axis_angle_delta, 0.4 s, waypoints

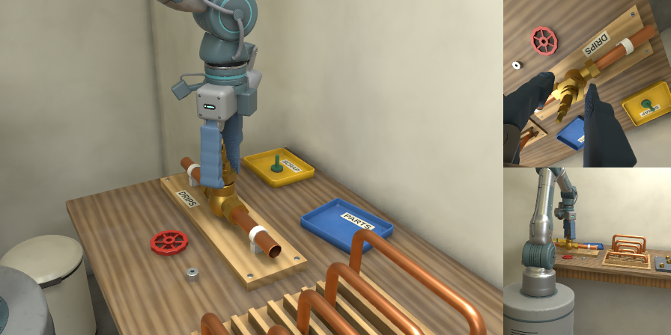R 482 -28 94, 0 -1 -100, 78 63 0, 53. Camera 164 -662 458, 44 77 -46, 87 -49 0

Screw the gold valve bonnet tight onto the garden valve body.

position: -2.3 0.7 0.0; rotation: 0.00 0.01 1.00 57.4
